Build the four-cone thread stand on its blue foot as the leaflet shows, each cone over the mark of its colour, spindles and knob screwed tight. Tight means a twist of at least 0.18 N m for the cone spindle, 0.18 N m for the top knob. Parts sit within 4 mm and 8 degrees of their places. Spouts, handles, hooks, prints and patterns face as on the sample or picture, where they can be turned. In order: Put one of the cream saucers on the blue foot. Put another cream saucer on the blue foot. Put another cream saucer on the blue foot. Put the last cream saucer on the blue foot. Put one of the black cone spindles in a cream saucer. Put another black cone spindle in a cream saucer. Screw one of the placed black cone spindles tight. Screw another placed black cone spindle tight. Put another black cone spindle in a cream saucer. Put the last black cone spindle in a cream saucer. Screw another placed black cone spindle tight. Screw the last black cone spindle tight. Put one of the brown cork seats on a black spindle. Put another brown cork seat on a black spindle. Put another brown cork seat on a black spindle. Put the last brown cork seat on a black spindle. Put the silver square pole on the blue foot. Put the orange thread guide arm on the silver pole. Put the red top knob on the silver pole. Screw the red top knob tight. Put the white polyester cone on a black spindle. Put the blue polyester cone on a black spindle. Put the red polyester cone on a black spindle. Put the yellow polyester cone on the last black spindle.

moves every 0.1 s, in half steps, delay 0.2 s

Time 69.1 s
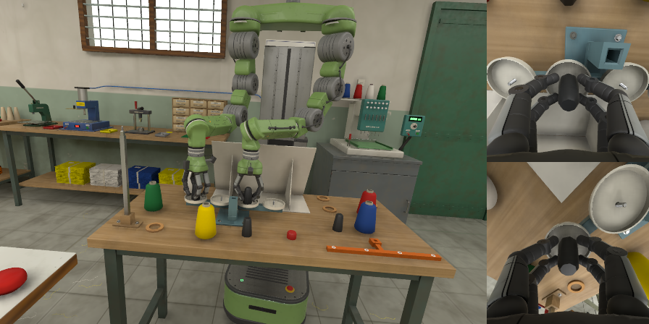C514 R463590480500600500584500446026t518479647i518521646m482521646r482479646e495519550 L513589477500600500401500484026t518521647i518479647m482479646r482521647e574518524

R502496500500392500500 L502498500498388500500
R501498502500392500500 L504498501500388500500
R502498500500390500500 L501498502500390500500
R501500502500390500500 L501500502500390500500
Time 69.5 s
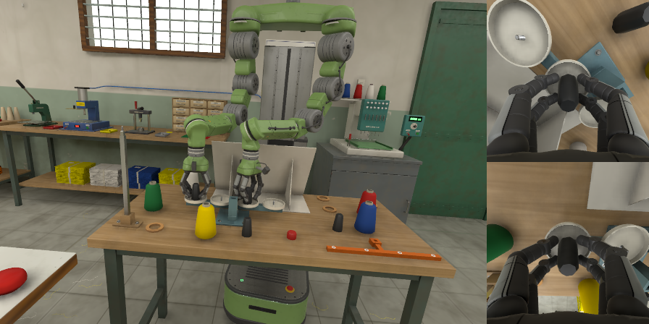C514 R463590480500600500598500520026t518479647i518521646m482521646r482479646e495518550 L513589477500600500443500418026t518521647i518479647m482479646r482521647e574519524

R502498500500390500500 L500498502500388500500
R501498502500392500500 L502498500500388500500
R502498500500392502500 L502498500500388500500
R501498502500390500500 L502498500500388500500
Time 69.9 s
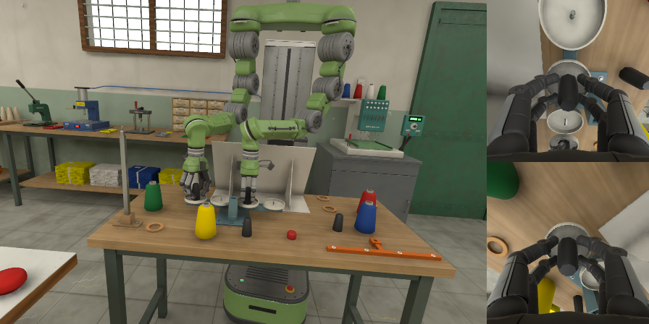C514 R463590480500600500555500583026t518479647i518521646m482521646r482479646e495517549 L513589478500600500518500402026t518521647i518479647m482479646r482521647e574519525

R501498502500390500500 L503500503500388500500
R502498500500390500500 L502500500500390500500
R504500501500390500500 L502498500500388500500
R502498500500390500500 L502498500500388500500
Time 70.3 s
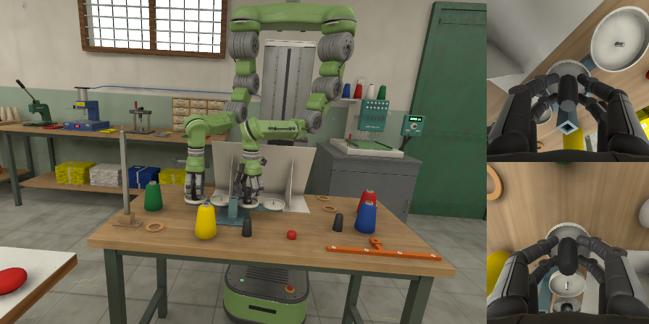C514 R463590480500600500481500598026t518479647i518521646m482521646r482479646e495516549 L513589478500600500583500444026t518521647i518479647m482479646r482521647e574520525

R501498502500392500500 L501500502500390500500
R501498502498392500500 L501500502500390500500
R503498503500390498500 L502498500500388500500
R502498500500398500500 L502498500500394500500
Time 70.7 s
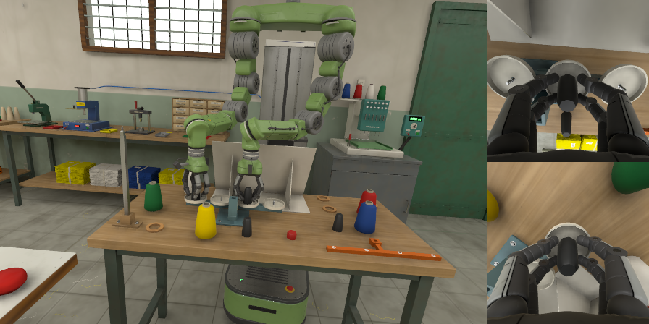C514 R463590480500600500418499557026t518479647i518521646m482521646r482479646e495514549 L513589478500600500598500519026t518521647i518479647m482479646r482521647e574520524

R502498500500434500500 L501498502500432500500
R501500502500474500500 L501498502
hold
hold
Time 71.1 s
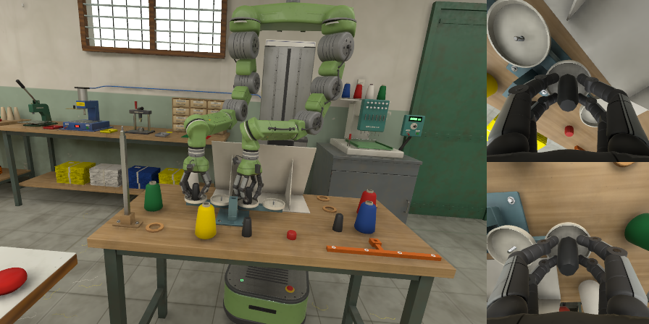C514 R463590480500600500400500502026t518479647i518521646m482521646r482479646e495513549 L513589478500600500571499571026t518521647i518479647m482479646r482521647e574520524

Rt500503500i500498500m500498500r500502500 Lt500497500i500503500m500502500r500497500
Rt500505500i500495500m500495500r500505500 Lt500495500i500505500m500504500r500495500
R502498500t500505500 Lt500495500i500505500m500504500r500495500
R502496500500502500500t500505500i500495500m500495500r500505500 Lt500495500i500505500m500505500r500495500
Rt500505500i500495500m500495500r500505500 L502500500500502500500t500495500i500505500m500505500r500495500
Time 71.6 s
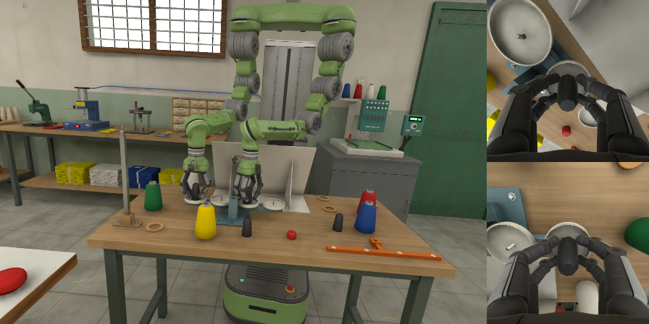C514 R463590480500600500400500502020t518482647i518519646m482519646r482481646e495513549 L513589478500600500571499571020t518518647i518482647m482481646r482518647e574521524

R502498500500508500500t500505500i500495500m500495500r500505500 L502498500500510500500t500495500i500505500r500495500
R502498500500542500500t500500499i500495500m500495500r500505500 L501498502500544502500t500499500i500505500m500505500r500499500
R501498502500580502500t500504498i500496498m500495498r500504498 L501500502498580501500t500496498i500505498m500504498r500495498
R501500502500600502500t500510496i500488495m500486494r500512495 L502500500498602500500t500490496i500514494m500513495r500486494
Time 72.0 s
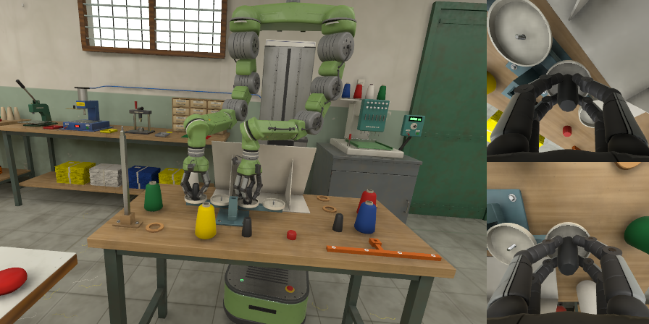C514 R463590480500600500400500504013t518486647i518515647m482515647r482485647e495513549 L513589477500600501573499569012t519514647i518486647m482485647r482514647e574520524

R502500500500604500500t500516493i500481490m500479489r500519490 L504500501500606500500t500484493i500522489m500521490r500477489
R502498500500606500500t500518492i500477489m500477489r500523489 L502498500500608500500t500483492i500524488m500523489r500475488
R501496502500604502500i500478489m500478489r500522489 L501498502500606500500i500523488r500477488
R502496500500604502500t499515493 L501496502500606500500t499486493
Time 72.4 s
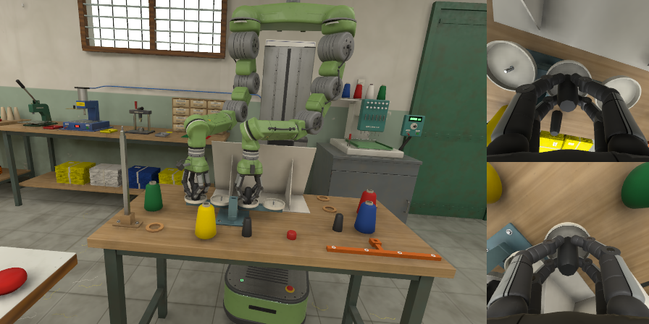C514 R463590480500600500422500563008t519488646i518512646m482512646r482488646e495515549 L513589478500600500599500511006t519510646i518488646m482487646r482512646e574520525

R502496500500604500500 L501496502500606500500
R502496500500606500500 L501496502500608500500
R501496502500604502500 L501496502500608500500
R501496502500604502500 L501496502500608500500
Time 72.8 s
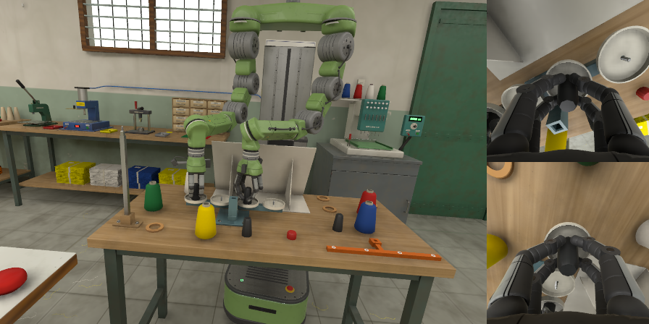C514 R463590480501600501494499600006t519490645i518512646m482512646r482488646e495517549 L513590477500600500574500433004t519509645i518489646m482488646r482512646e574520525

R502496500500604502500 L501496502500606500500
R502496500500606502500 L501496502500608500500
R502496500500604502500 L501496502500606502500
R501496502500604500500 L501496502500606502500
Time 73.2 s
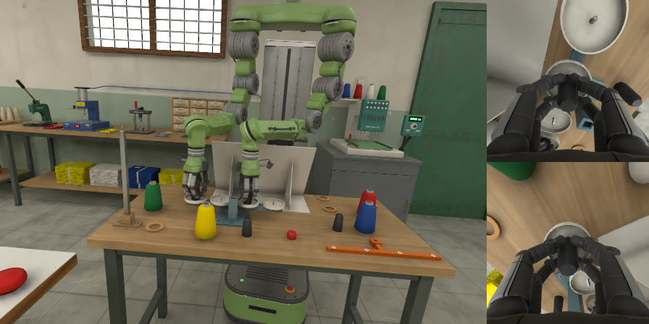C514 R463590480500600500556500583006t519490645i518512646m482512646r482488646e495518549 L513590477500600500516500401004t519509645i518489646m482488646r482512646e574519524

R501496502500606500500 L501496502498608500500
R501496502500606500500 L501496502498608500500t499489495i500519491m500517492r500481491
R502496500500604502500 L501496502500608500500t499488494i500521489m500520490r500478489
R502496500500604502500t499511495i500482491m500482491r500518491 L501496502500608500500t499492496i500515493m500514494r500484493
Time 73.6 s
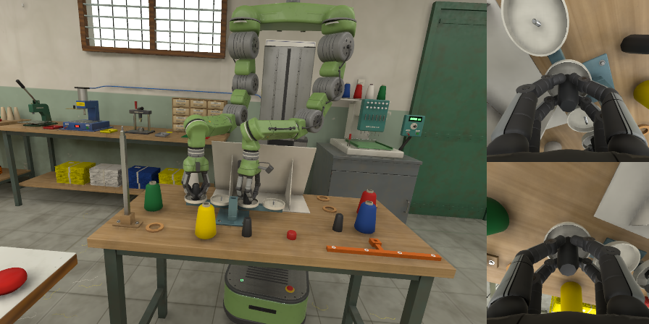C514 R463590480500600500599500514006t519489645i518512646m482512646r482488646e495520550 L513590478500600500436500423004t520509645i518489646m482489646r482512646e574518525

R502496500500606500500t499509496i501485493m501485493r501515493 L501496502500608500500
R501496502500606500500 L501496502500608500500t499490495i500518491m500516492r500482491
R501496502500602500500t499511495i501483492m501483492r501517492 L502496500500604502500t498489494i500521489m500517491r500480490
R502496500500586500500t499513494i501481491m501481491r501519491 L500496500500586502500t497488494i500524488m500518490r500478489
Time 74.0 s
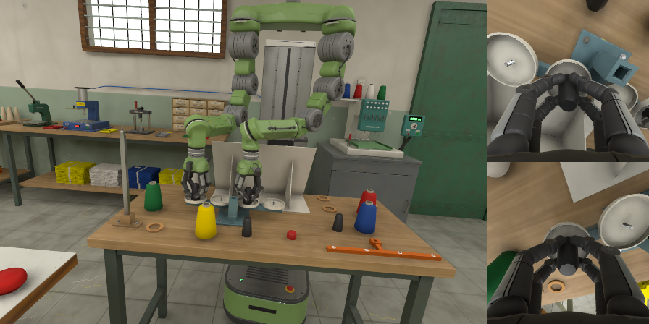C514 R463590480500600500587500451006t519489646i518512646m482512646r482488646e495521550 L513590478501600500402501478005t521509645i518488646m482490645r482511646e574518524

R502496500500566500500t499515493i501479489m501478489r501521489 L500494500498566501500
R502496500500544500500i501479489m501478489r501521489 L498494500498546501500m500514491r500481490
R501496502500528500500 L498492500500530502500t495493496
R501498502500498500500 L501498502500498500500
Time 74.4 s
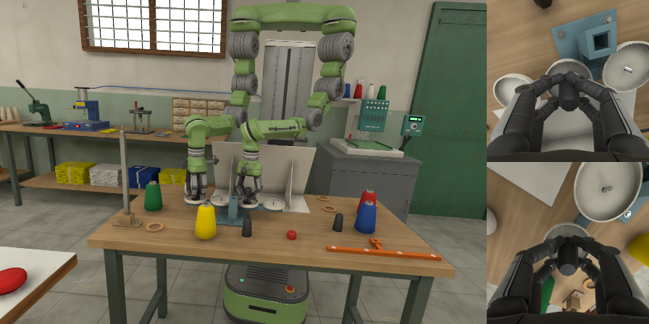C514 R463590480500600500542500409006t519489646i518511646m482512646r482489646e495522550 L514590478500600500409500541000t523503643i518487646m482496644r482508644e574517525

hold
hold
hold
hold
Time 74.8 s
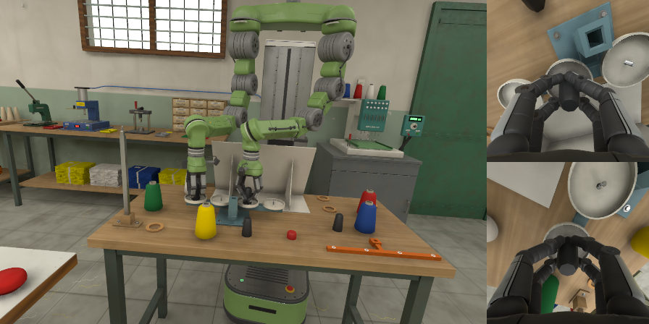C514 R463590480500600500541500409007t519489646i518512646m482511645r482488646e495521550 L514590478501600501410500543000t523503643i518487646m482497643r482508644e574517524

Rt500513494i500481491m500482491r500519491 Lt496494496m500512492
Rt500506498i500492497m500492497r500508497 Lt496497498i500518492m500507496r500487494
Rt500499500i500501500m500501500r500499500 Lt496508501i500504497m500494500r500501499
Lt496517503i500492500m500483503r500512502
Rt500498500i500502500m500501500r500498500 Lt496520504i500489501m500481504r500515503
Rt500498500i500502500m500502500r500498500 Lt495522505i500488502m500482504r500517503
